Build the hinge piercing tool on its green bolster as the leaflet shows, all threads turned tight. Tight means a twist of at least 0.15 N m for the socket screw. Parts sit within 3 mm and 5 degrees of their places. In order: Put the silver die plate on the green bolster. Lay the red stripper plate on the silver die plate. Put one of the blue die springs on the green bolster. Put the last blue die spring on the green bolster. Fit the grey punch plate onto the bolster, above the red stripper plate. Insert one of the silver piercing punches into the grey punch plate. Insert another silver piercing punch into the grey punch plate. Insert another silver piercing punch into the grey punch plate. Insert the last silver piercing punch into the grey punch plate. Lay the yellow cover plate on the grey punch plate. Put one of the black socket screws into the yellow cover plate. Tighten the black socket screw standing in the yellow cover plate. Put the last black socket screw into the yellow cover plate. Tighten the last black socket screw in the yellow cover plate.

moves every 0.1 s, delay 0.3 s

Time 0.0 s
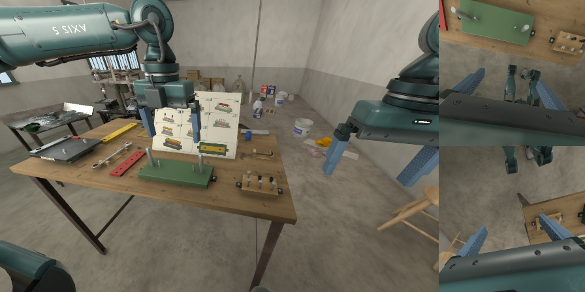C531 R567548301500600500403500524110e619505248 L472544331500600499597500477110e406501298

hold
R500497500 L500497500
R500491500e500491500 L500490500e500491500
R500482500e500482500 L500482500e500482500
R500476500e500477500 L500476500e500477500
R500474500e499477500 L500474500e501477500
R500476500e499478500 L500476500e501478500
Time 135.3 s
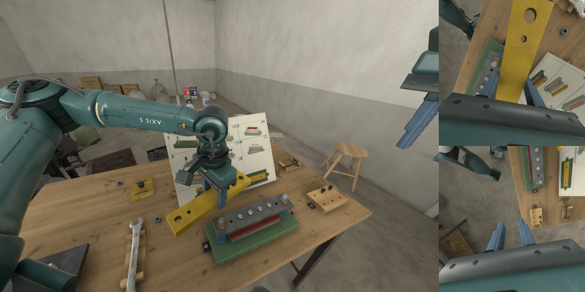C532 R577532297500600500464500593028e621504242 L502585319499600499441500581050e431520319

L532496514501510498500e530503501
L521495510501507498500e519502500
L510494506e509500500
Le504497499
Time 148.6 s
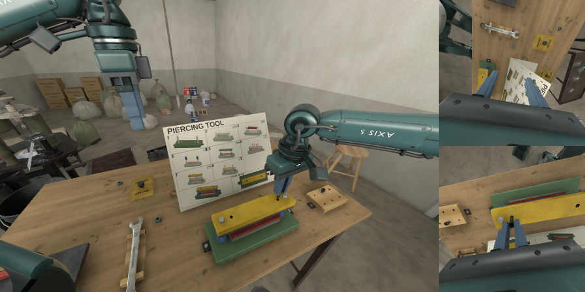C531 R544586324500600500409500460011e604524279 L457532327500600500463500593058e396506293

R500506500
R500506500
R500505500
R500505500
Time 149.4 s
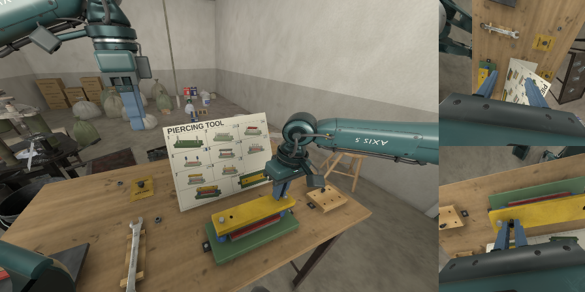C531 R544590324500600500409500460011e604526280 L457532327500600500463500593058e396506293

hold
R500500500
hold
hold
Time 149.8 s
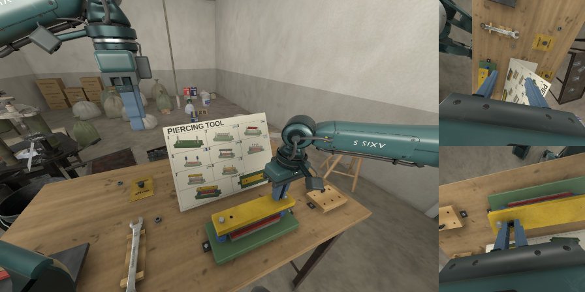C531 R544591324500600500409500460011e605526280 L457532327500600500463500593058e396506293

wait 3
R500500500500524500500
R500500500500548500500
R500500500500558500500
R499500500500559500500e497492500
R499500500500559500500
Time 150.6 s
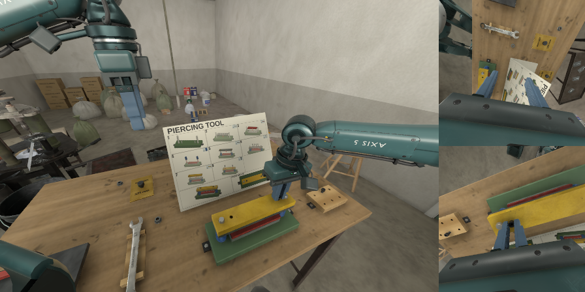C531 R544591324500600500400500493011e604526280 L457532327500600500463500593058e396506293

R498500500500559500500
R498500500500559500500e497491499
R498500501500559501500
R497500501501559501500
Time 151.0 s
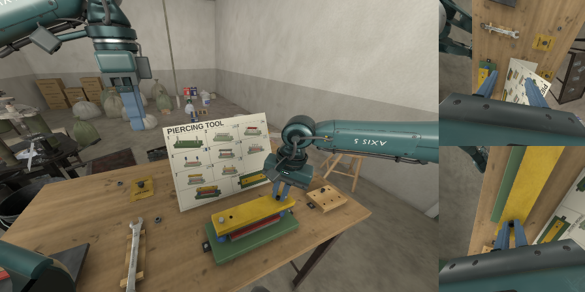C531 R545592324501600500430501572011e603523280 L457532327500600500463500593058e396506293

R497500501501559501500e496491499
R497500502501559501500
R497500502501560501500
R497500502501560501500
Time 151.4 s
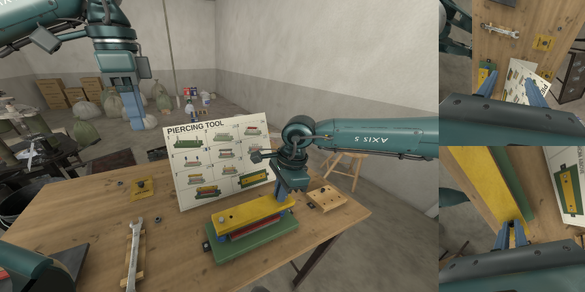C531 R545591324501600499520500598011e602519279 L457532327500600500463500593058e396506293

R497500503501559500500e493488500
R497500503501559500500
R498501503501559500500
R498501503501559501500e493488498
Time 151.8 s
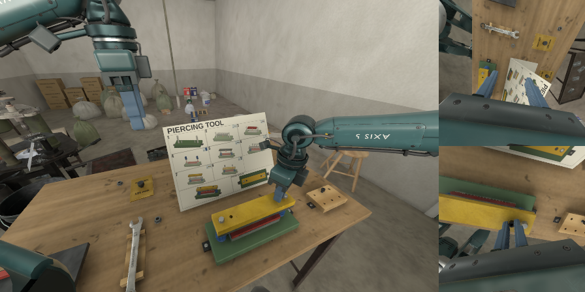C531 R545591324500600499583500556011e600515279 L457532327500600500463500593058e396506293

R498501504501559500500
R499501504501559500500
R499501503501559500500
R499501503501559500500
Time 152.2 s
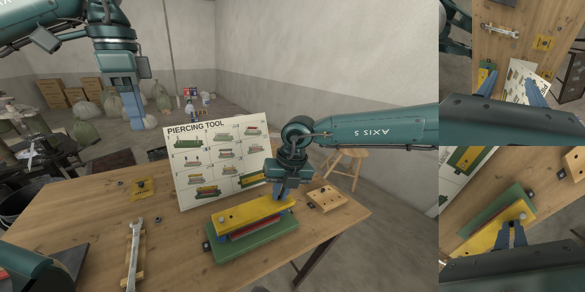C531 R544591324500600499596499473011e598510278 L457532327500600500463500593058e396506293

R499501503501560499500
R500501503501560499500e486483498
R500501502501555500500
R500501502501535500500
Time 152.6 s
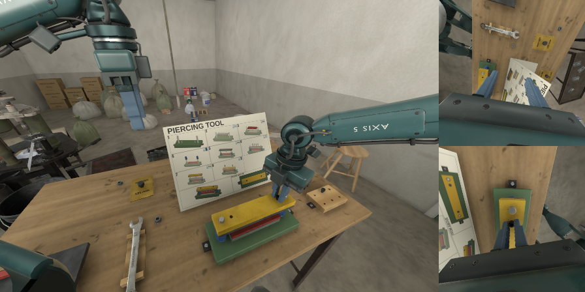C531 R544591324500600499530499405011e594505277 L457532327500600500463500593058e396506293

hold
R500501502500502500500
hold
hold
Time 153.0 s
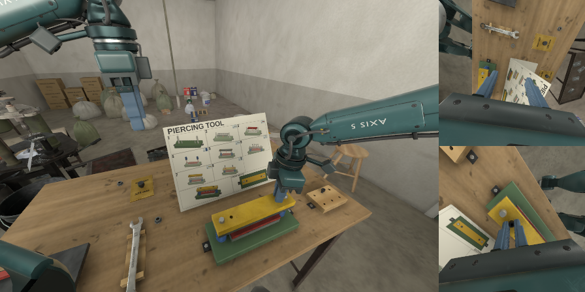C531 R544592324500600500489500401011e591501276 L457532327500600500463500593058e396506293

R500498501501475500510
R500495501501450500505
R500496500500439500500
R500499500500439500500
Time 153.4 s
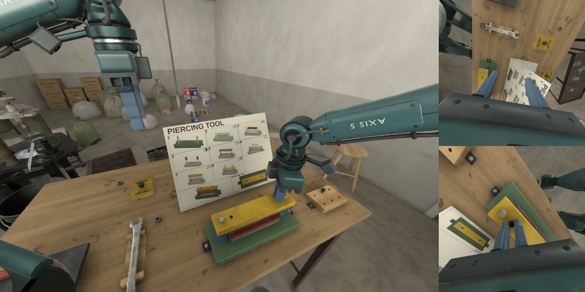C531 R544591324500600500502500400015e591502276 L457532327500600500463500593058e396506293

R500500500500439500500e509513502
R501500500500439500500
R500500500500439500500
R500500500500439500500
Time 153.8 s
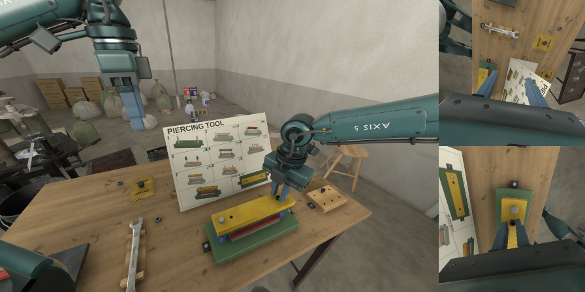C532 R544590324500600500585500448016e596508277 L457532327500600500463500593058e396506293

R500500500500439500500e506509501
R500500500500440500500
R500500500500440500500
R500500500500439501500
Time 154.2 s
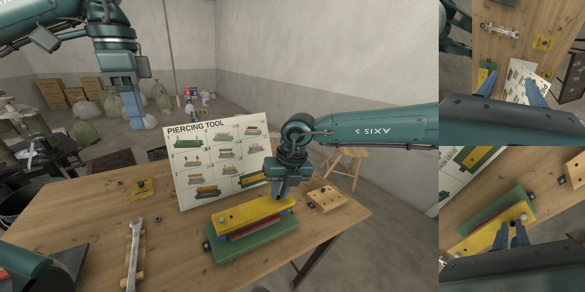C532 R544590324500600500597500524016e600513278 L457532327500600500463500593058e396506293

R500500500500439501500e505508500
R500500500500439500500
R500500500500439500500
R500500500500439500500
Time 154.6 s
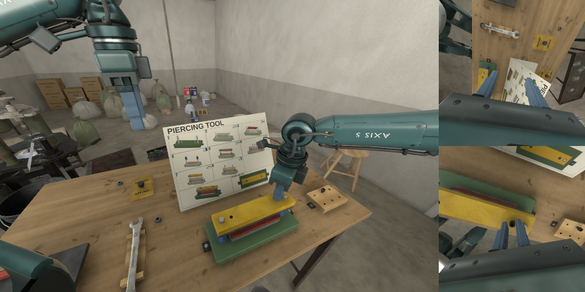C532 R544590324500600500542500591016e602518279 L457532327500600500463500593058e396506293

R501500501500440500500e502507501
R500501500500440500500
R500500500500439500500
R500500500500439500500
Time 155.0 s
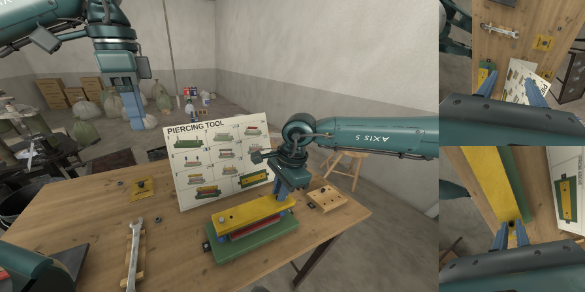C531 R544590324500600500456500590016e603521279 L457532327500600500463500593058e396506293

R500500500500439500500e501505501
R500501500500439500500
R500502500500439500500
R500503500500443500500
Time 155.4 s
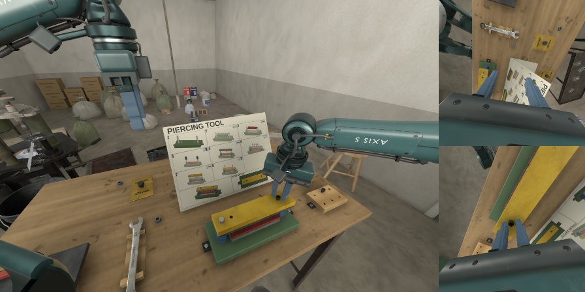C532 R544590324500600500401500510016e604525280 L457532327500600500463500593058e396506293

R500502500500464500500e501503500
R500501500500487500500
hold
hold
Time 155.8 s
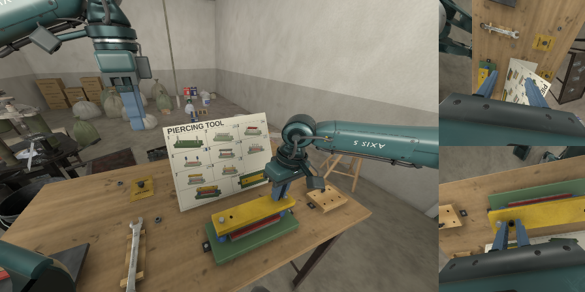C532 R544591324500600500415500448016e605528280 L457532327500600500463500593058e396506293

R500500500500525500483
R500500500500550500500
R500500500500560500500e498491499
R499500500500560500500
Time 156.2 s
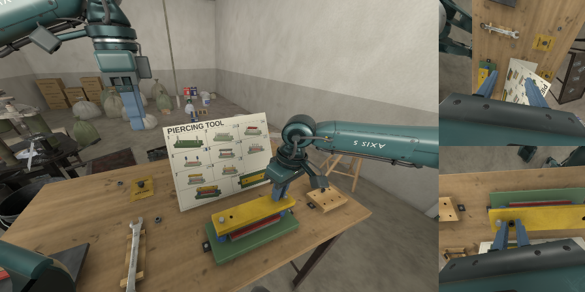C532 R544591324500600500409500459015e605527280 L457532327500600500463500593058e396506293

R499500500500561500500
R499500500500561500500
R498500500500561500500
R498500500500561500500e497491499
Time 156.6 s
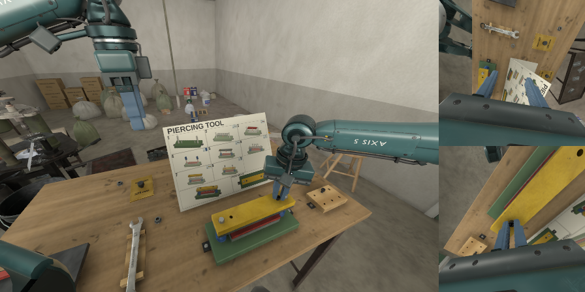C531 R544591324500600500411500545010e604524280 L457532327500600500463500593058e396506293

R498500500501560501500
R497500500501560501500
R497500501500561501500e496491500
R497500501500561501500
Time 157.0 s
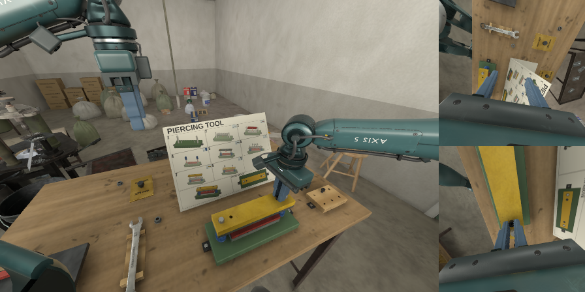C531 R545591324500600500491500600010e603521279 L457532327500600500463500593058e396506293

R497500501501561500500
R497501502501561500500e495490499
R497501502501560500500
R498501502501560501500
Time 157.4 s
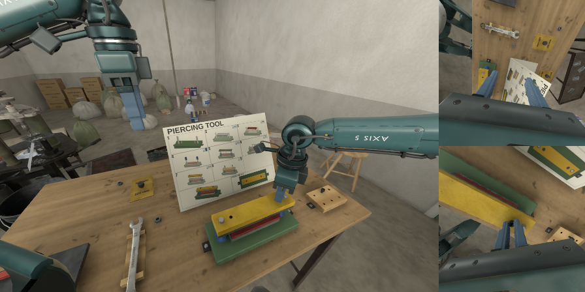C531 R545592324501600499572500569010e602518279 L457532327500600500463500593058e396506293

R498501502501561501500e494488498
R498501503501561500500
R498501503500561500500
R499501503501561500500
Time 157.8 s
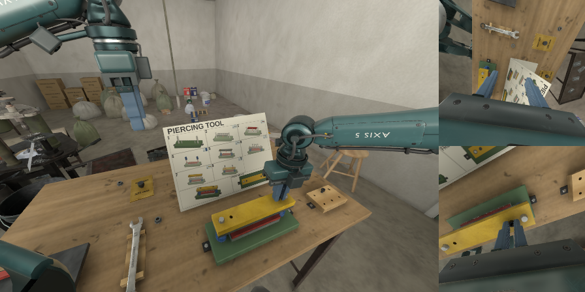C531 R544591324500600500600500498010e599513278 L457532327500600500463500593058e396506293

R499501502501561500500
R499501502501560500500e489485498
R499501502500560500500
R499501502500557500500
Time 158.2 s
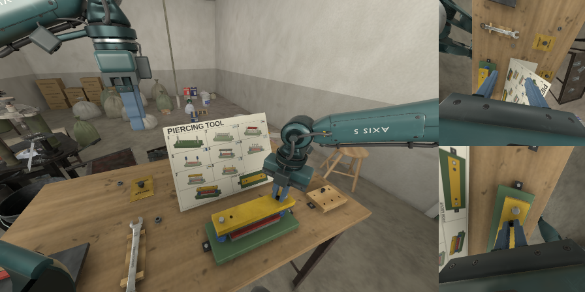C531 R544591324500600500561500421010e596508277 L457532327500600500463500593058e396506293

R500501501500536500500
R500501501500514500500
hold
hold
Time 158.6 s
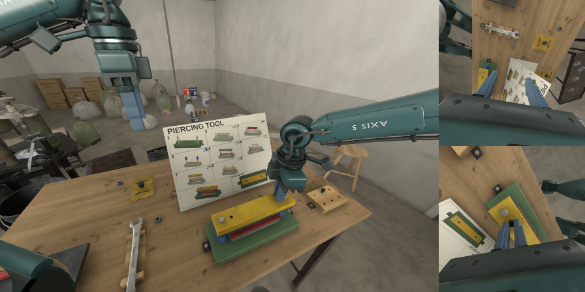C531 R544592324500600500491500400010e592503277 L457532327500600500463500593058e396506293

R500498501501474500510
R500496501501449500506
R500496501500440500500
R500499500500440500500e508512502
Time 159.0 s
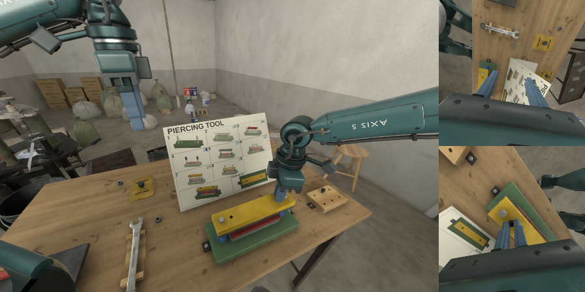C531 R544591324500600500502500400011e593503277 L457532327500600500463500593058e396506293

R500500500500439500500
R500500500500439500500
R500500500500439500500
R500500500500440500500e507510501
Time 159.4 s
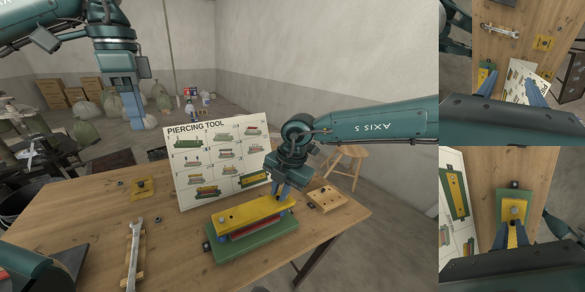C531 R544590324500600500586500448016e597509277 L457532327500600500463500593058e396506293

R500500500500440500500
R500500500500439500500
R500500500500439500500
R500500500500439500500e504508501
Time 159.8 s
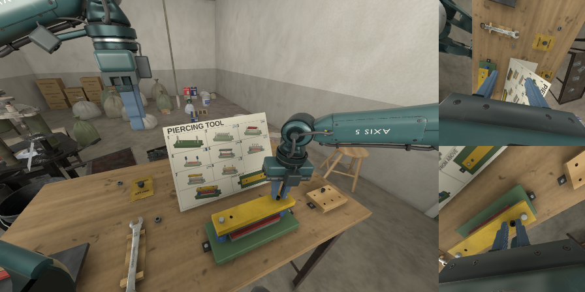C531 R544590324500600500597500523016e600514278 L457532326500600500463500593058e396506293

R500500500500439500500
R500500500500439500500
R500501500500440500500e504508500
R500500500500440500500
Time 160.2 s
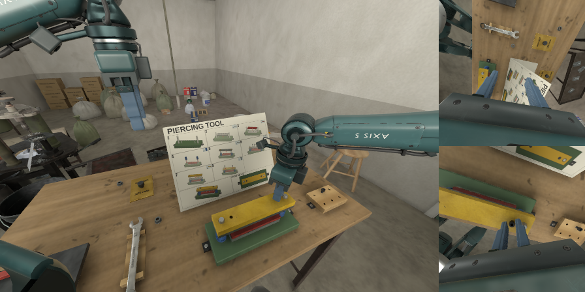C531 R544590324500600500542500591016e602518279 L457532327500600500463500593058e396506293

R500500500500439500500
R500500500500439500500
R500500500500439500500e501505501
R500500500500439500500
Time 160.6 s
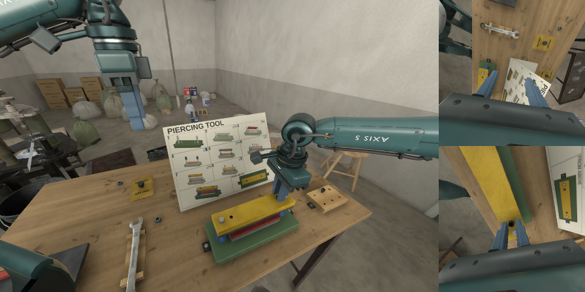C531 R544590324500600500456500590016e604522279 L457532327500600500463500593058e396506293

R500500500500439500500
R501501500500439500500
R501503500500440499500e501506501
R500504500500444499500
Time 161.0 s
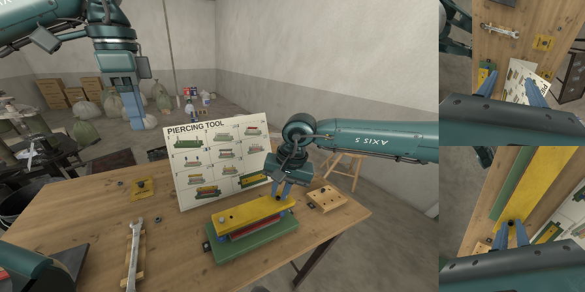C531 R544590324500600500402500521016e605526280 L457532327500600500463500593058e396506293

R499503500500464500500
R500501500500486500500
hold
hold
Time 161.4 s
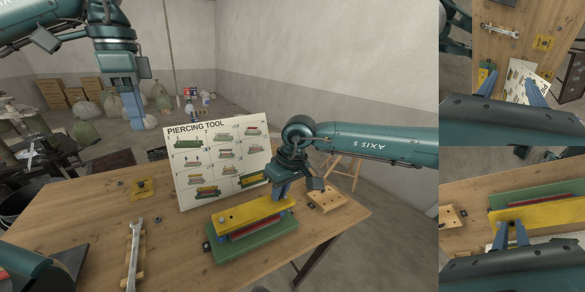C532 R544592324500600500415500448016e605528280 L457532327500600500463500593058e396506293

R500500500500525500483
R500500500500550500500e498494500
R500500500500560500500
R499500500500561501500
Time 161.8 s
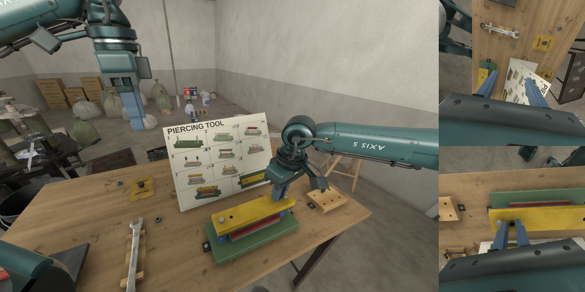C531 R544592324500600500405500469011e605528280 L457532327500600500463500593058e396506293

R499500500500561501500e498492499
R499500500500561500500
R498500500500561500500
R498500500500561501500
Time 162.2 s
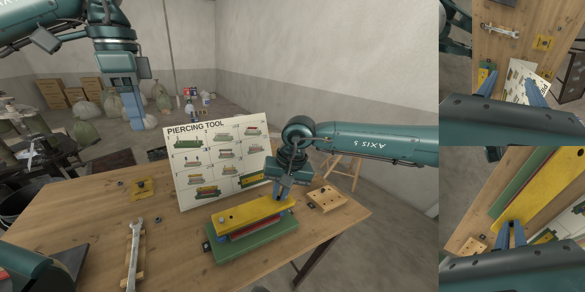C531 R544592324500600500411500545010e604525280 L457532327500600500463500593058e396506293

R498500500500560501500e497491499
R498500501500560500500
R498500501501561500500
R498500501501561500500
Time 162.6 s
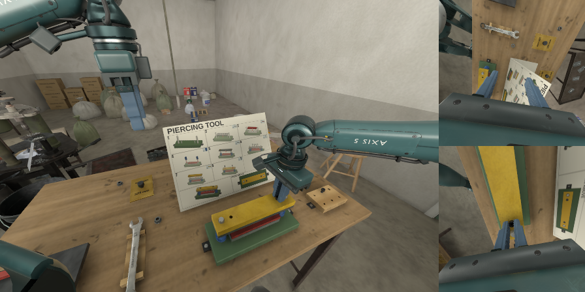C531 R544592324500600500480500598010e603522279 L457532327500600500463500593058e396506293

R498500501501561501500
R498500502501561501500e495489499
R498500502501561500500
R498500502501560500500
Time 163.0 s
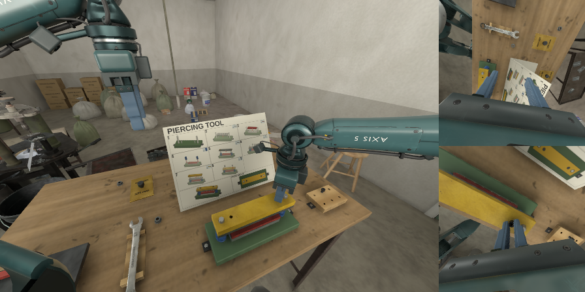C531 R545592324500600499564500577010e602519279 L457532327500600500463500593058e396506293

R498500502501560500500
R498500502501561500500e493488499
R498501502501561500500
R499501502501561500500
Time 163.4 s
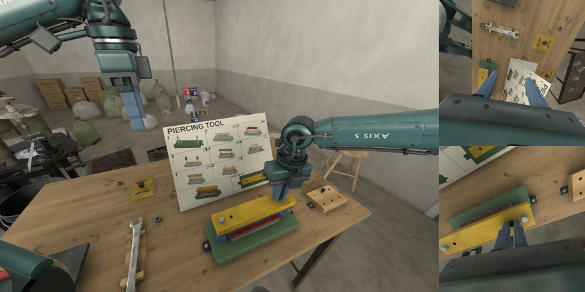C531 R544592324500600499599499487010e600514278 L457532327500600500463500593058e396506293

R499501502501561500500e491486498
R499501502500561500500
R499501502500560500500
R499501501501556500500
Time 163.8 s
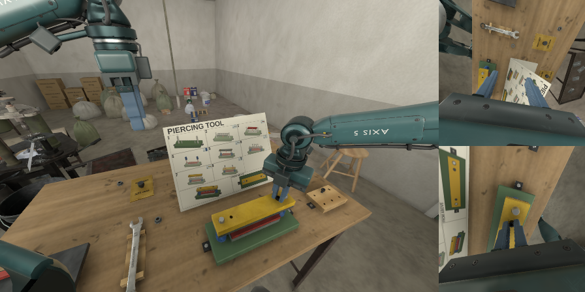C531 R544592324500600500561500421010e597509278 L457532327500600500463500593058e396506293

R499501501501536500500
R499501501500514500500
hold
hold
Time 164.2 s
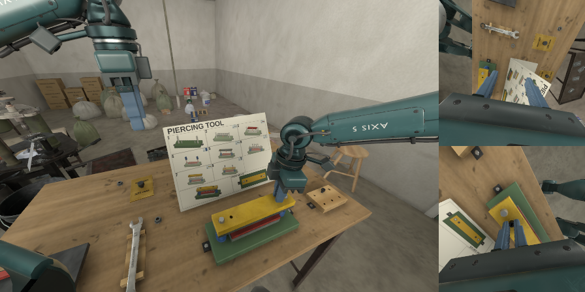C531 R544592324500600500491500400010e593504277 L457532327500600500463500593058e396506293

R499498501500474500510
R499495501500449501506
R500495500500439501500e510511500
R501498500500439500500
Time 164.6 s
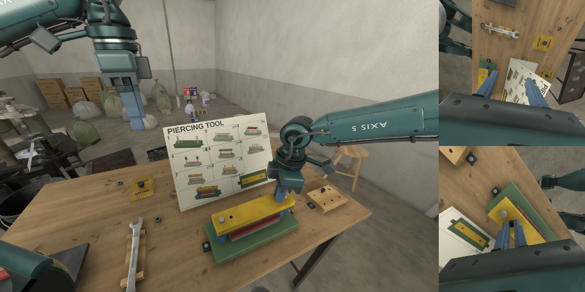C532 R544591324500600500513500401018e594505277 L457532327500600500463500593058e396506293

R500500500501439500500
R500501500500440500500
R501500500500440500500
R500500500500439500500e505509502
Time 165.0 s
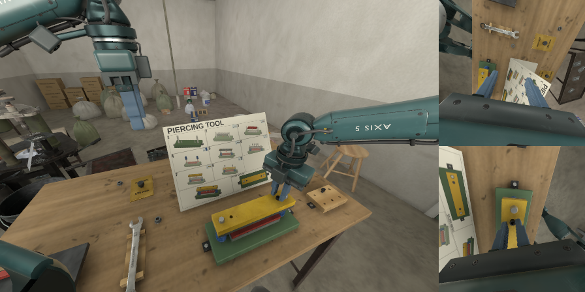C531 R544590324500600500579500439016e598510277 L457532327500600500463500593058e396506293

R500500500500439500500
R500500500500439500500
R500500500500439500500
R500500500500439500500e503508501
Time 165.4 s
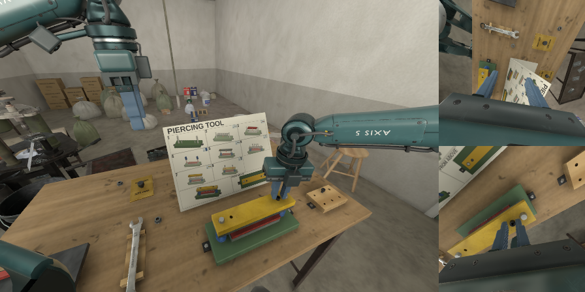C531 R544591324500600500594500534016e601515278 L457532327500600500463500593058e396506293

R500500500500440500500
R500500500500440500500
R501501500500439500500
R500501500500439500500e503507500
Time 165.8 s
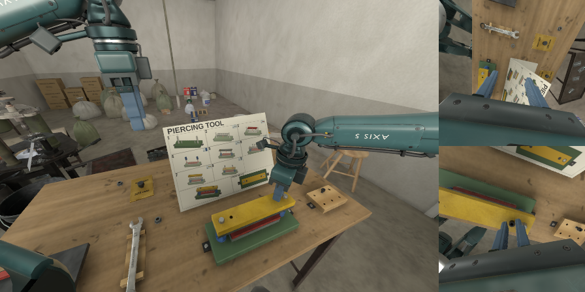C531 R544590324500600500542500591016e602519279 L457532327500600500463500593058e396506293

R500500500500439500500
R499499500500439500500
R500500500500439500500e502506501
R501500500500440500500
